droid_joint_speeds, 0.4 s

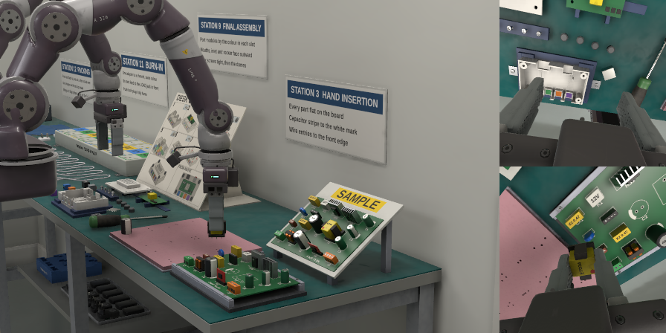R joints 15 28 34 93 0 26 15, 425 -288 87, 0 0 -100, -50 -86 0, 29. L joints 16 28 13 109 0 31 -16, 418 290 154, 0 0 -100, 0 -100 0, 94. Torso joints 765. Base. Camera -356 -1762 555, 49 84 -21, 86 -51 -1

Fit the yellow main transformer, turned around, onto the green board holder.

[0.60, 0.21, -0.11, -0.26, 0.00, 0.16, 1.02, 0.75, 0.00, 0.00, 0.00, 0.00, 0.00, 0.00, 0.00, 0.00, 0.000, 0.000, 0.000, 0.000]
